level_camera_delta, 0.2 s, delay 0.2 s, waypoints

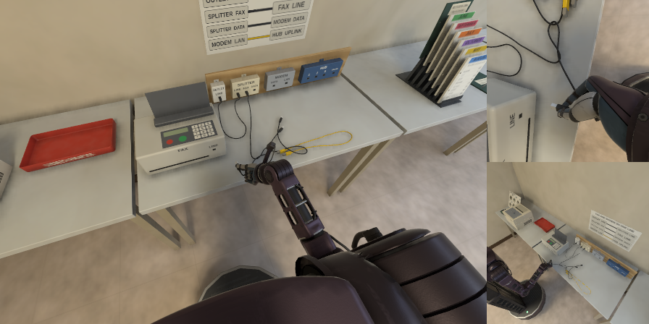R -13 589 384, -86 30 41, 41 89 22, 0, tips 14 31 106, 13 48 106, 5 38 53, -8 36 47, -18 35 43. Base. Head -19 55. Camera 655, 0 82 57, 100 0 0

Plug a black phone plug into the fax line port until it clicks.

R447503521481507532500t500514495i503486495m500500500r500499500l500500500 B500501500
